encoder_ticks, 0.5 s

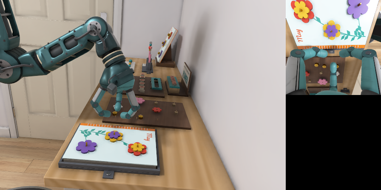R joints 3 2 120 -22 -88 -150, 421 -62 56, 0 0 -100, -78 63 0, 35, tips 0 -26 136, 22 13 137, -23 13 137. Torso joints 684. Camera 407 -625 371, 14 91 -40, 99 -12 9
2086,2068,3414,1797,1051,336,35,0,-26,136,22,13,137,-23,13,137,684

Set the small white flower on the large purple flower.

1847,2103,3347,1665,970,557,35,0,-25,136,23,13,137,-23,13,136,684
